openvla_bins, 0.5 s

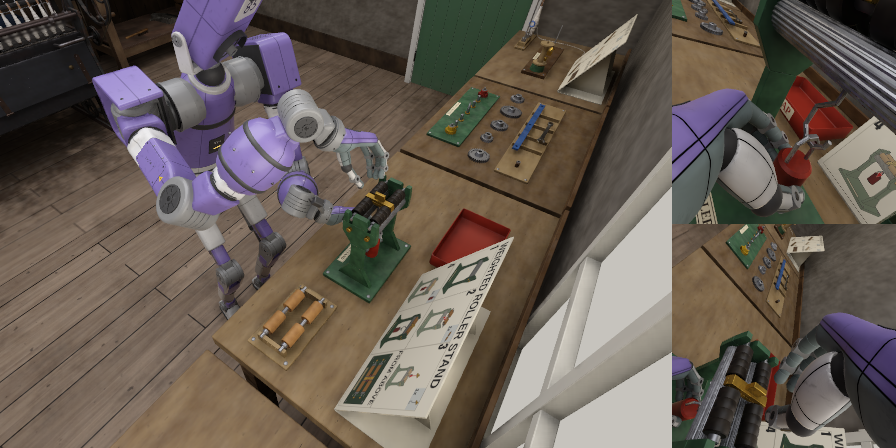R 64 -100 801, 32 77 54, 68 -59 43, 24, tips 15 27 124, 21 66 125, 4 66 125, -12 67 122. L 94 49 984, 56 83 -2, -73 48 -48, 31, tips 15 -23 124, 21 -69 126, 4 -69 125, -12 -64 122. Base. Camera 835, 3 -68 -73

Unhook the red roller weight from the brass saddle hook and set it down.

150 138 152 134 102 120 63 128 128 128 128 128 128 128 128 128 128 128 128 118 131 111 128 129 127 42 128 127 128 127 130 128 128 130 128 128 131 127 128 128 128
